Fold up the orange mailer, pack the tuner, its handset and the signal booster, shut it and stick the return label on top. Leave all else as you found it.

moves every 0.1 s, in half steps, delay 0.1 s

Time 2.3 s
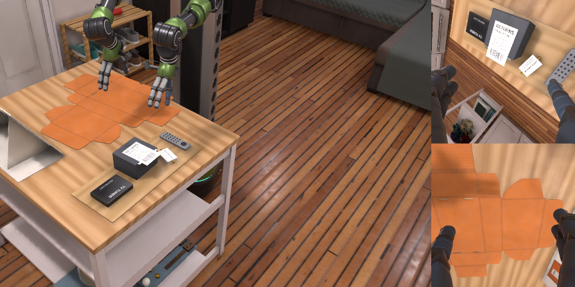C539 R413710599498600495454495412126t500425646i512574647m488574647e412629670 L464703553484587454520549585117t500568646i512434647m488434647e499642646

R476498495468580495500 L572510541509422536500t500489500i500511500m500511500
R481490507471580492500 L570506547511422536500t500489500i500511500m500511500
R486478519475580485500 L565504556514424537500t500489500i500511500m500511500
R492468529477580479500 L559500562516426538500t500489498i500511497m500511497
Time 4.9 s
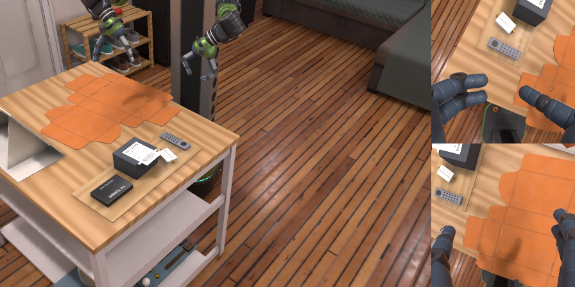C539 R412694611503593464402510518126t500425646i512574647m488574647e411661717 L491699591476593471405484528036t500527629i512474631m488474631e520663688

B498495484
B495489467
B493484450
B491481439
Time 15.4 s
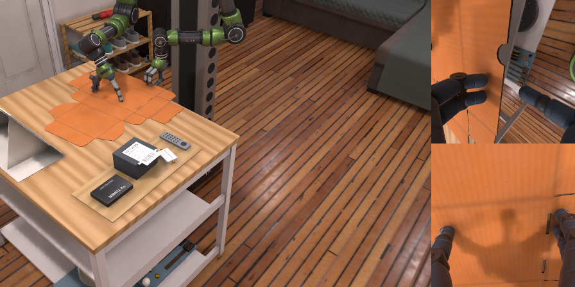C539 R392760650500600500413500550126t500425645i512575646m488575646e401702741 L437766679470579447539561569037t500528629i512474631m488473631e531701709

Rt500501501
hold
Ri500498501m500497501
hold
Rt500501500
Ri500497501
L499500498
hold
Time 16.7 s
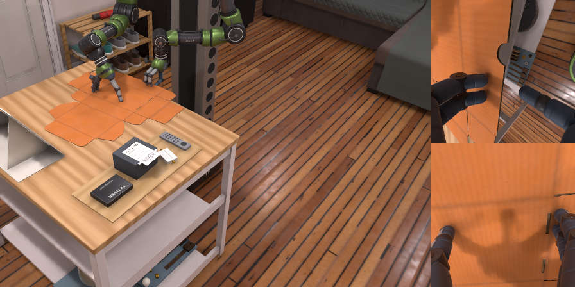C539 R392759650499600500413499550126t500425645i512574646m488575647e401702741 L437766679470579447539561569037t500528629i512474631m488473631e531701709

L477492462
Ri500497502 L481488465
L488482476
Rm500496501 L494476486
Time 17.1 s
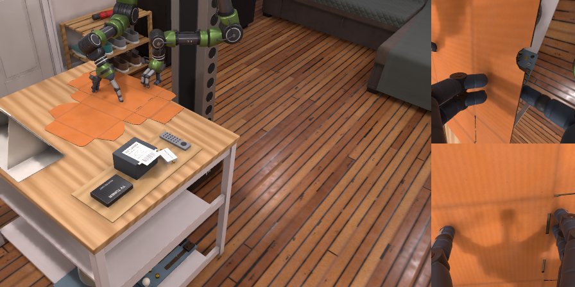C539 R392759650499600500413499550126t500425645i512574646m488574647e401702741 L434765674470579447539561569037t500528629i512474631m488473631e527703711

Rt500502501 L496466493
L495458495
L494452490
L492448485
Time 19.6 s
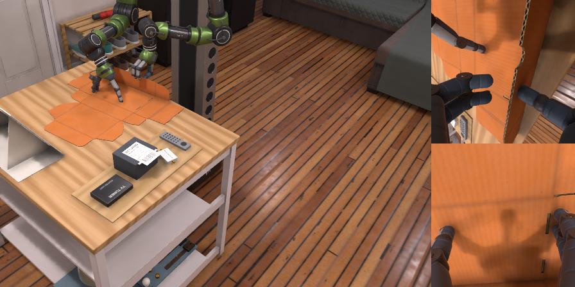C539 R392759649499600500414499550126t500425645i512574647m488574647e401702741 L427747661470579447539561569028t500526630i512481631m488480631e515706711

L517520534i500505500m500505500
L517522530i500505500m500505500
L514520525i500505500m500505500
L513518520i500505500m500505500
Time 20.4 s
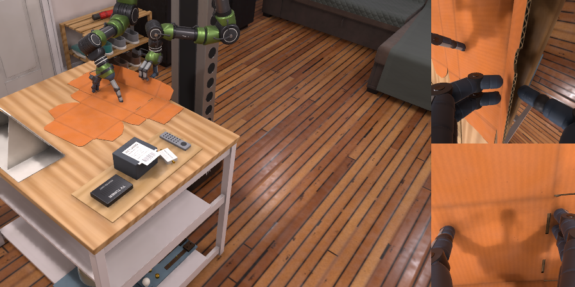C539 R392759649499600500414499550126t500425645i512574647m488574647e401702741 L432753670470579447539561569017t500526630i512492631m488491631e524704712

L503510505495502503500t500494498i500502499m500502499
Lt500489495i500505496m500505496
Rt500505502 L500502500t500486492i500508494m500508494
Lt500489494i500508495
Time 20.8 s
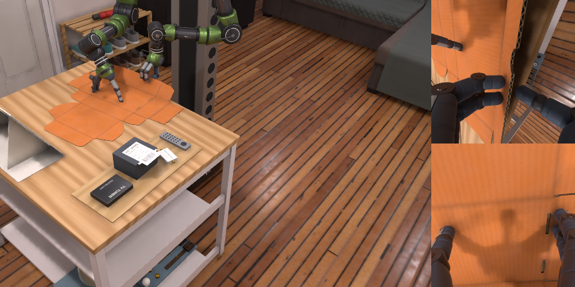C539 R392759649499600500414499550126t500425645i512574647m488574647e401702741 L432754671468577445538564567010t500521628i512495630m488494630e527703711

Lt500492496i500508497m500507497
Lt500493498
hold
Lt500492497m500508497
Li500509496m500508496
R500512506 Lt500491496
R500480506 Lt500491495i500509495
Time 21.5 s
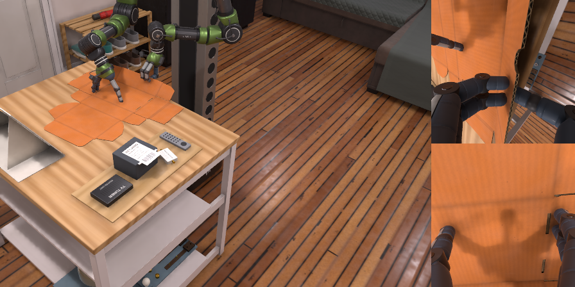C539 R392759649499600500414499550126t500425645i512574647m488574647e401702741 L432754671468577445538564567000t500516627i512499629m488498629e527703711

R498442506
R490414512m500496501 L504500493501506498500
R478404519500498500500t500498499i500501499m500502499 L510500486501514498500
R459424536500496500500t500496498i500502499m500504498 L517500476500526500500
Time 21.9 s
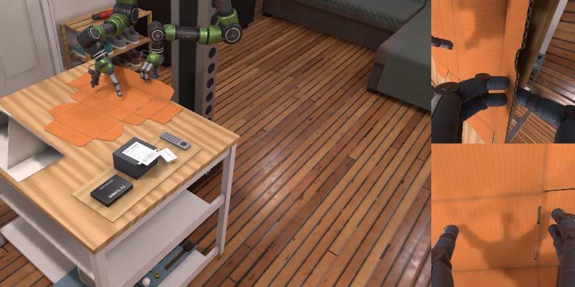C539 R391750650499600500413499550124t500429647i512571648m488569648e401702741 L433754671467577445539564566000t500516627i512499629m488499629e527703712

R442444550500496500500 L524500465500536500500
R427462560500496500500 L529500450500550500500
R419470565500496500500t500499500i500501500 L531502436501562498500
R417472566500494500500 L527502425501570498500
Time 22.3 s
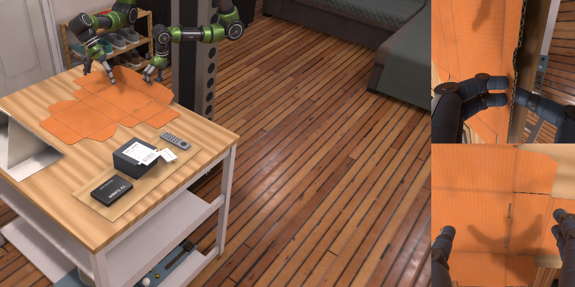C539 R381741658499600500412499548126t500425645i512573647m488574646e399703744 L436754664456577454553564556000t500515627i512498630m488499628e528702718

R416474568 L523502419499572498500
R418474568499496502500 L517502418498574499500
R418474568497498503500 L509502415498574499500
R418472568491504504500 L501502415499574498500
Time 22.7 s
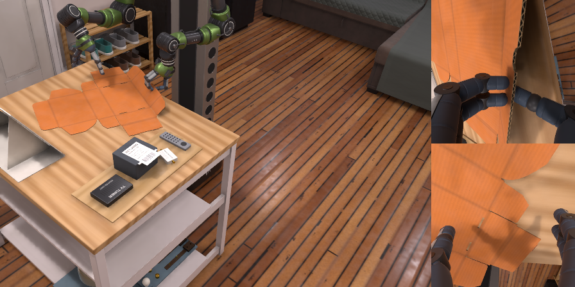C539 R367737669499600499411500546126t500425646i512574647m488574646e396704748 L439754652441577475571564530000t500515627i512498629m488499628e517703726

R418472568484510506500 L495502415499574498500
R420474571481514509500 L485500419499574498500
R423476568480514511500 L479500421499574498500
R447482547487510509500 L470500423499574498500
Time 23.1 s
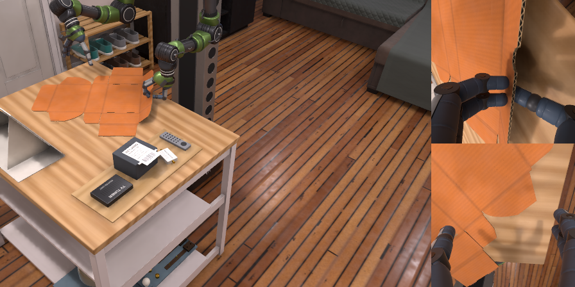C539 R353732681496599490414501550126t500425646i512574647m488574646e395705754 L437754638436577502577564498000t500516627i512498629m488499628e503707715

R472490525 L462500427499572498500
R492496508 L455500431497572497500
L451500436497572497500
L445500445495574496500
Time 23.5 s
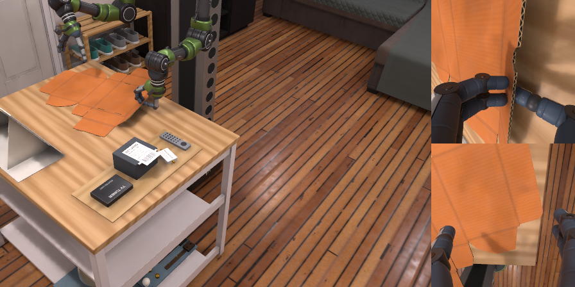C539 R348730685492599486415501553126t500425646i512574647m488574646e395706758 L431754627443577527570563466000t500516627i512498629m488499629e492708695

L441500452493574494500
L435500459493574494500i500510493m500507497
R506502500 L431500466491572495500
R526516489505494497500 L428500474491572495500
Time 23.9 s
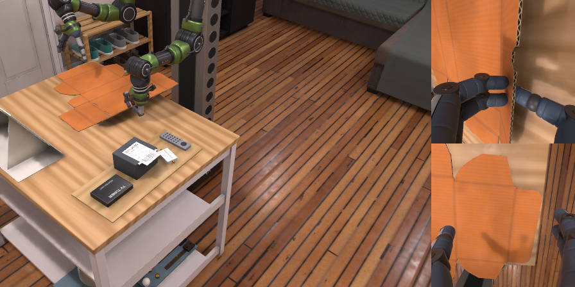C539 R348730685492599486415501553126t500425646i512574647m488574646e395706758 L421754619461580547551561439000t500516627i512498630m488499629e481703679

R550532477512488493500 L426500481490572497500
R569546468519484493500 L426500490490572497500
R576550465521482491500 L426500496492572498500
R579552464516484494500 L428502505490574499500
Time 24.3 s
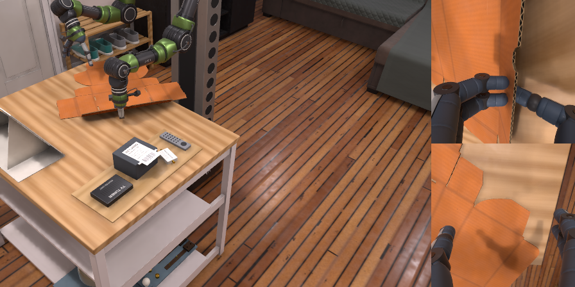C539 R356736681496600493412500547126t500425646i512574647m488574646e396706757 L409754616484582555522557421000t500516627i512498629m488499629e469696668

R579550464512488495500 L430502513490574499500
R580550466 L431502522489574501500
R580550468 L434502529491572502500
R575552469501498498500 L443502532493564504500m500505498
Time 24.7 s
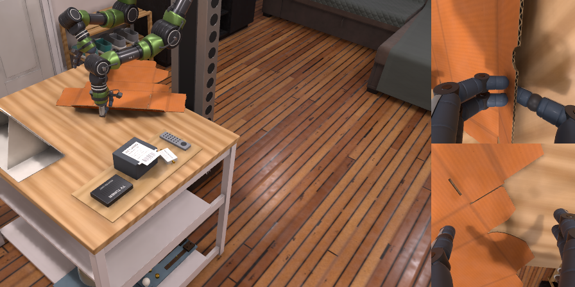C539 R369744675499600500409499542126t500425646i512574647m488574646e398705754 L398754617508585553487553416001t500517627i512498630m488500628e458690664

R566552471 L454502531493556502500
R547554480 L468502526495542503500
R526554491 L480502519495528503500
R511548499 L490502512
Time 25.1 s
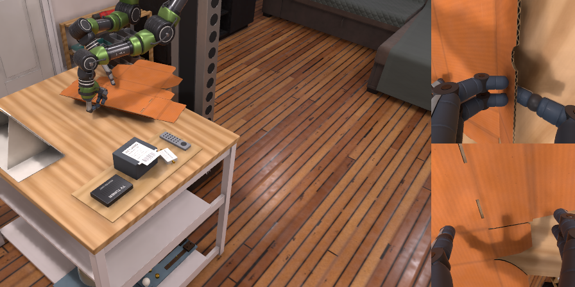C539 R379753671499600501409499541126t500425646i512574647m488574646e401706755 L390754621523586545462551423001t500517627i512497630m488499628e451686665

R504538501
R502530501 L501504504499502502500
R500524500
hold
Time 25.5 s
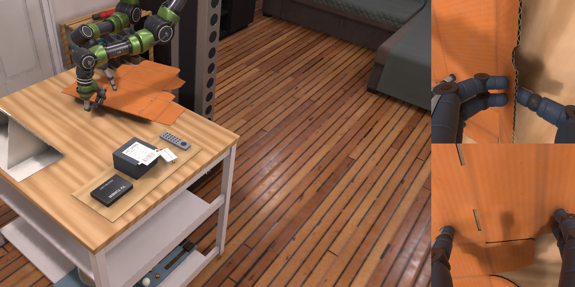C539 R380759670500600500409500541126t500424645i512574647m488574646e402706755 L389754622524587543458550424001t500517627i512497630m488499628e450686666

L503504503
R499516502t500501500m500499501
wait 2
L502492507498488501500t500494497i500506497m500502500
Ri500498501 L503478513495480503500t500499500i500501500m500501500
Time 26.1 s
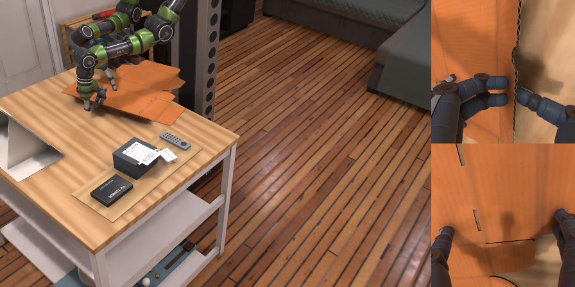C539 R380760670499600500409499541126t500424645i512575646m488575646e402706755 L389754622524587543458549424001t500517627i512497629m488500628e450686666

Rt500502501 L508470525495480505500t500502500i500498500m500499500
L513470535493488504500t500503500i500496500m500497499
Rm500498501 L519476545495494503500t500504500i500495500m500496499
L523484550493498502500t500508500i500487501m500487501
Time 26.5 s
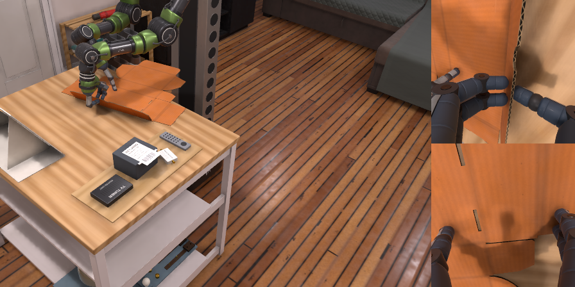C539 R380760670499600500409499541126t500424645i512575646m488575646e402706755 L390750625518589543464546419004t500519628i512497629m488499628e454690670

Rt500502502i500497501 L523490552t500516503i500482501m500482502
L522498554493500502500t500517503i500481501m500481502
Rt500503502 L523506552495500503500t500515503m500485501
Rt500503501m500498501 L521514550495500503500t500509502
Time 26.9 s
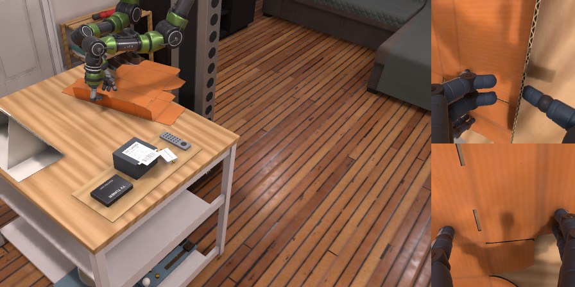C539 R380759670500600500409500541126t500424646i512574646m488574646e402706755 L394748634517590539464543417035t500534631i512481631m488483630e460696677

L520520547495500503500
L519524543495500503500t500501501
Rt500503501i500497501 L517526536496500501500t500498501
L513524529t500497501
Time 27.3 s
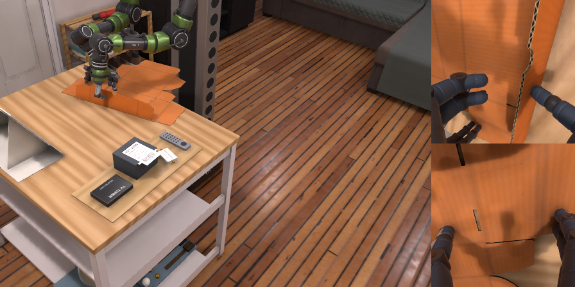C539 R380759670500600500409500541126t500424645i512575646m488575646e402706755 L397750641514592535463538415051t500542632i512474631m488474630e466701684

L510520517498500499500t500496500
Rm500497501 Lt500494500
Lt500493500
Rt500504501 L503506505t500492500
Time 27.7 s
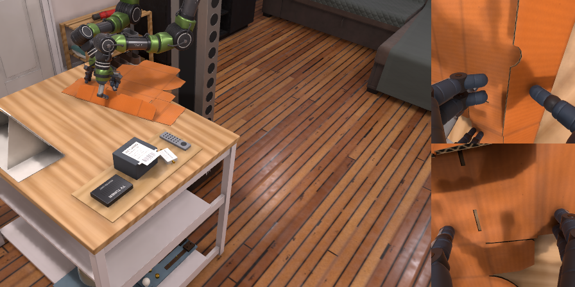C539 R380760670500600500409500541126t500424645i512574646m488575646e402706755 L398752644514594533463535414050t500541632i512474631m488474630e469702686

Ri500496502m500497502 L501494498t500492500
L496478486t500491499
Rt500504502 L488464468t500491499
R499516502 L479456450t500493498
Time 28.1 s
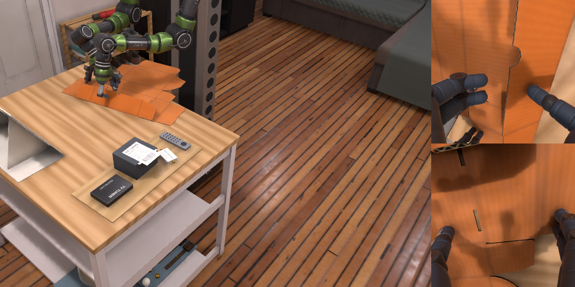C539 R380760670499600500409499541126t500425645i512575646m488575647e402706755 L398751643514593533463536414046t500537633i512474631m488474630e469702686

Rm500496501 L472454436
Rt500504502 L471452434
L479444448
L488436470t500499500
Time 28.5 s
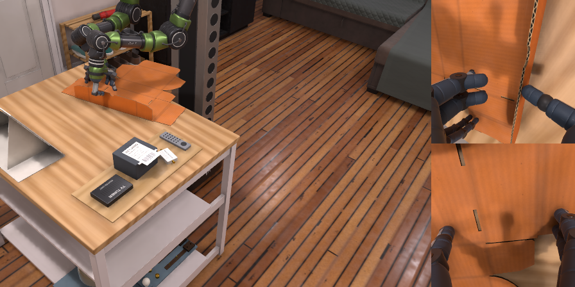C539 R380760670499600500409499541126t500424645i512574647m488574647e402706755 L394744634514593534463537415040t500531631i512474631m488474630e462698679

L495448488t500502499
Rt500505502 Lt500501499
Ri500495502 Lt500499499
Rm500496502 Lt500496499
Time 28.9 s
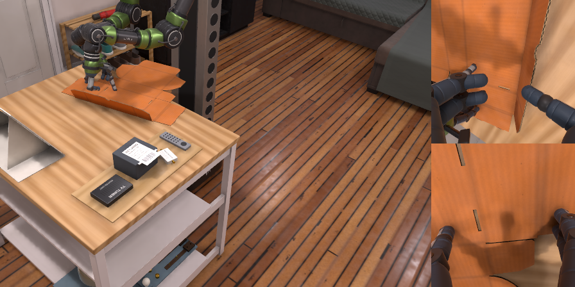C539 R380760670499600500409499541126t500424645i512574647m488574646e402706755 L392735630514593534463537414040t500531630i512474631m488474630e459695676

hold
hold
R499504502m500495502
R499490502t500505503
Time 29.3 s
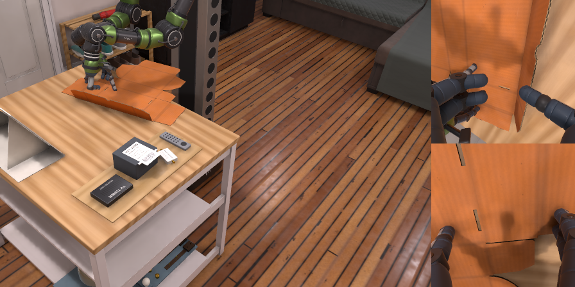C539 R380759670499600500409499541126t500425645i512574647m488575647e402706755 L392735630514593534463537414037t500528629i512474631m488474630e459695676

R499462502m500495501
R502436501i500496501m500496501
R501440502t500501500i500501499m500501499
R503462503t500497498i500503499m500504499
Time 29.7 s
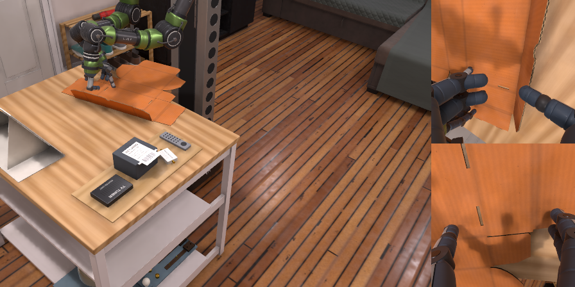C539 R379753670499600500409499541123t500429648i512570648m488569648e402706755 L392735630514593534463537415036t500528629i512474631m488474630e459696676

Rt500496498i500504499
Ri500503499m500503499
Rt500498499
hold
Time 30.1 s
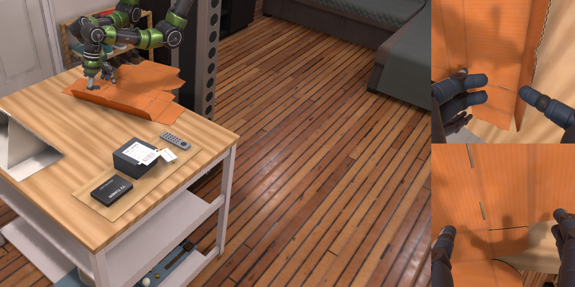C539 R380750670499600500409499541126t500426646i512574647m488574647e402706755 L392735630514593534463537415036t500528629i512474631m488474630e459696676

hold
hold
R500500500 L503498503
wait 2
R502500501
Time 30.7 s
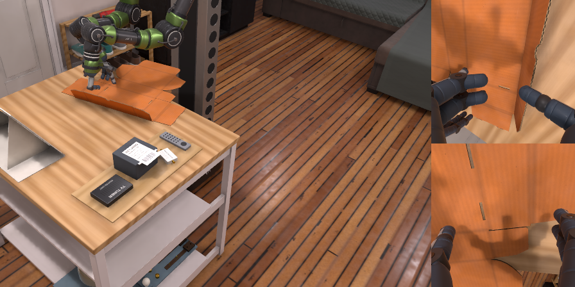C539 R380750670499600500409499541126t500425646i512574647m488574647e402706754 L392735630514593534463537414036t500528629i512474631m488474630e459696676

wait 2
R502494501 L501494502
R502482501e499482498 L501482502e499482498
R500464500e499466498 L501466502e499464498
R501454502e499452498 L501454502e499450498
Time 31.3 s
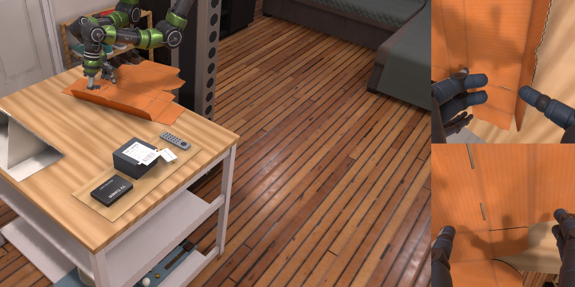C539 R380750670499600500409499541126t500425646i512574647m488574647e402706754 L392734630514593534463537415036t500528629i512474631m488474630e459695676

R501458502e499454498 L501458502e499454498
R501472502e500470500 L503472503e499468498
hold
L502496501
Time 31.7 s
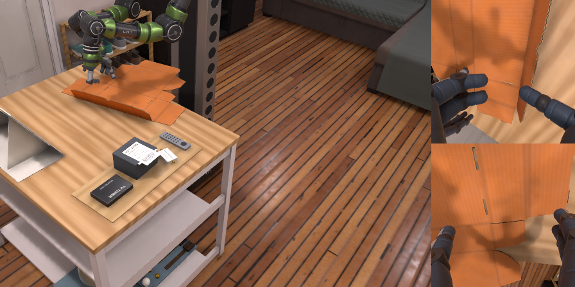C539 R380743670499600500409499541126t500425646i512574647m488574647e402698754 L392727630514593534463537414036t500528629i512474631m488474630e459688676

hold
hold
hold
hold
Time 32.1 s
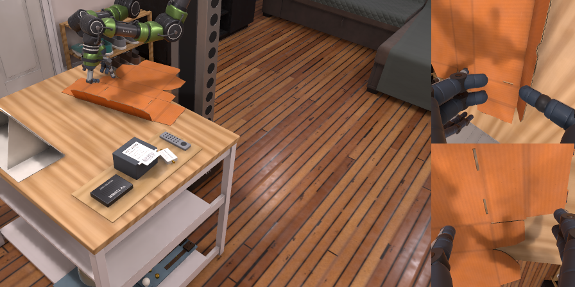C539 R380743670499600500409499541126t500425646i512574647m488574647e402698754 L392727630514593534463537415036t500528629i512474631m488474630e459688676

B495497508
B484492524
B471485542
B461480556
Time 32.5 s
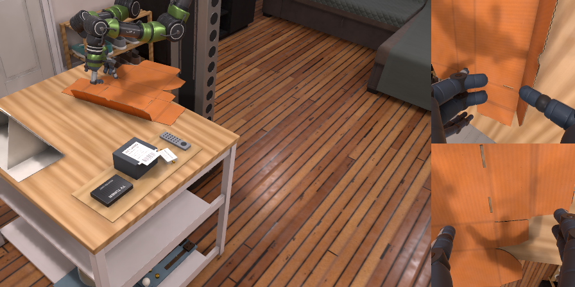C539 R384743670500600501407499537126t500425646i512574647m488574647e402698755 L398728630513593535467537413036t500528629i512474631m488474630e462688679

B457477562
B459477560
B466481551
B477487535
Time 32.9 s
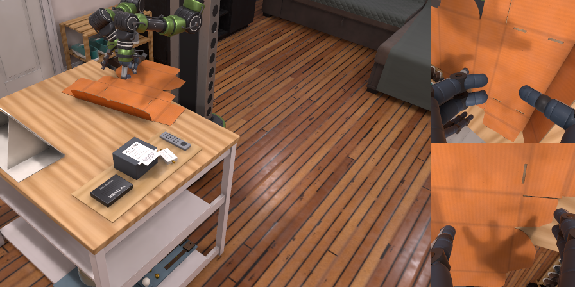C539 R403742679499600500402499521126t500425646i512574647m488574647e406698764 L424726642506593536482536408036t500528629i512474631m488474630e478688698

B490495516
hold
hold
hold
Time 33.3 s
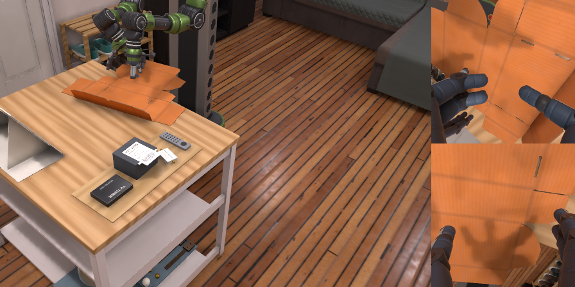C539 R406743679499600500401499516126t500425646i512574647m488574647e406698766 L429727644505593536487537408036t500528629i512474631m488474630e482688705

hold
hold
hold
hold
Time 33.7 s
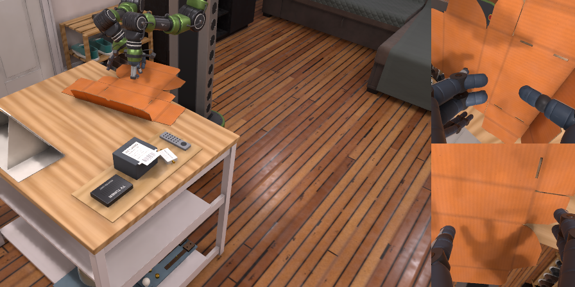C539 R407742679499600500401499516126t500425646i512574647m488574647e406698766 L429727644505593536486537408036t500528629i512474631m488474630e482688705

hold
hold
hold
hold
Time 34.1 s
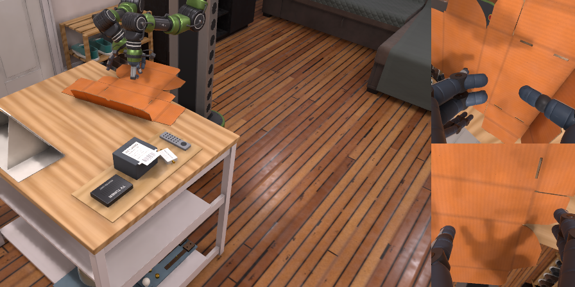C539 R407743679499600500401499516126t500425646i512574647m488574647e406698766 L429727644505593536486537408036t500528629i512474631m488474630e482688705

hold
R472504490503524503500 L469514543502482507500
R441510479505548505500 L437530582506462516500
R417512470506570508500 L414542619509446521500
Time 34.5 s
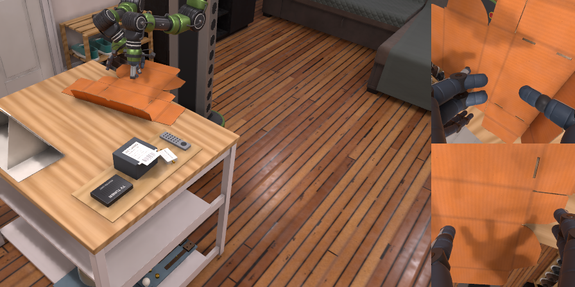C539 R405743678499600501402498522126t500425646i512574647m488574647e406698766 L427728647502593537490537408036t500528629i512474631m488474630e482688706

R408512472504576507500 L410540628510438524500
R406510472502576507500 L415538632512436524500
R406510473503576505500 L422536630514434525500
R405510475501576504500 L433534627514432523500
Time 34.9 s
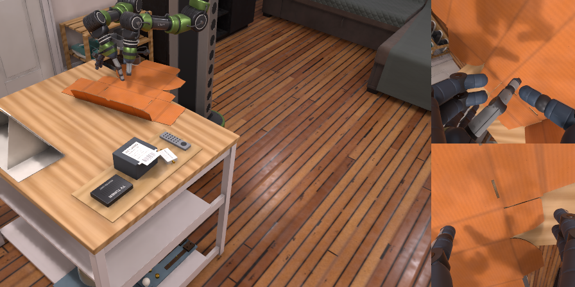C539 R389745673496600506421494561126t500425646i512574647m488574647e403697763 L411735668476589538517542411036t500528629i512474631m488474630e485693717

R403508477498576501500 L443532621515430521500
R400506478495576503500 L455528614515430521500
R398504480493576502500 L463524608515430519500
R395504481491576502500 L476522599515432519500
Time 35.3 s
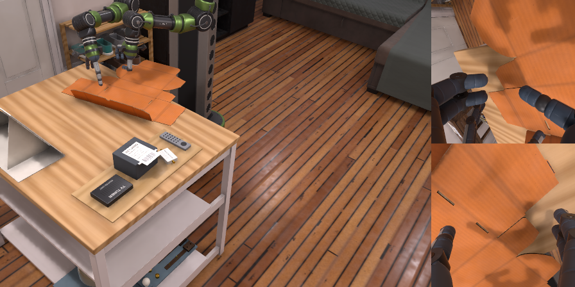C539 R373747669499600506455494589126t500425646i512574647m488574647e400696761 L401740688452582530544553427036t500528629i512474631m488474630e492697728

R397502481487570501500 L488520594514432516500
R425500487490550499500 L501518585514430516500
L511516580515430515500
L523516573515430515500
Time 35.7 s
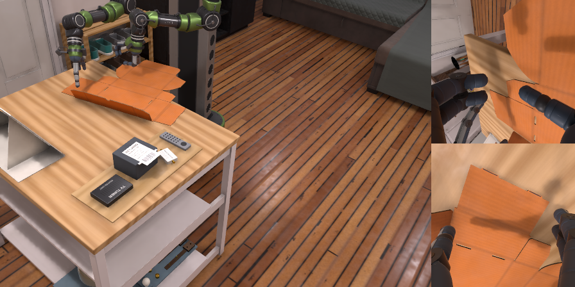C539 R357747666501600501490499600126t500425646i512574647m488574647e396695759 L398744703435575514563563453036t500528629i512474631m488474630e501699737

R500498500499502502500 L535514566513430512500
L548514559513430512500
L558512554512430510500
L567510548512430510500
